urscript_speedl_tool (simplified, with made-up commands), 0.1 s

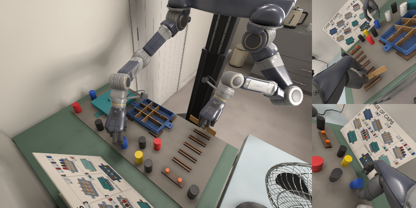R -135 556 369, 1 100 -1, -14 -1 -99, 55, tips 15 11 124, 24 82 125, 6 82 125, -10 40 66, -22 39 60. L 235 561 447, 0 100 0, 70 0 71, 0, tips 15 -39 124, 23 -51 126, 8 -52 125, -9 -40 61, -21 -40 55. Base. Camera 656, 1 70 72, 100 -2 0

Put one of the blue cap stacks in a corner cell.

right: speedl(in_tool([-0.001, 0.004, 0.003, 0.00, 0.00, 0.00]), a=5)
right: rq_move(108)
right: set_thumb([0.000, 0.000, 0.000])
right: set_index([0.000, 0.000, 0.000])
right: set_middle([0.000, 0.000, 0.000])
right: set_ring([0.000, 0.000, 0.000])
right: set_little([0.000, 0.000, 0.000])
left: speedl(in_tool([0.149, -0.097, -0.014, -0.01, -0.01, 1.13]), a=5)
left: rq_move(255)
left: set_thumb([0.000, 0.000, 0.000])
left: set_index([0.000, 0.000, 0.000])
left: set_middle([0.000, 0.000, 0.000])
left: set_ring([0.000, -0.001, -0.011])
left: set_little([-0.004, 0.002, -0.017])
set_base([0.000, 0.000, 0.00])
